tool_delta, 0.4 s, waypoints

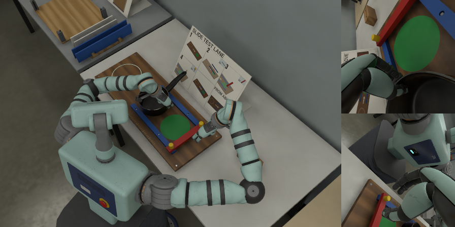R 38 1219 695, -12 96 24, -92 -1 -40, 38, tips 13 14 105, 20 64 106, 5 65 106. L -127 1367 964, 1 94 34, -85 -18 50, 0, tips 13 -33 104, 18 -44 105, 3 -45 106. Base. Camera 2259, -6 83 56, 100 8 0

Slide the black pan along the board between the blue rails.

R501500500500500500501t500500500i500500500m500500500 L536394469501500500500t500495499i500504499m500501500 B500500500
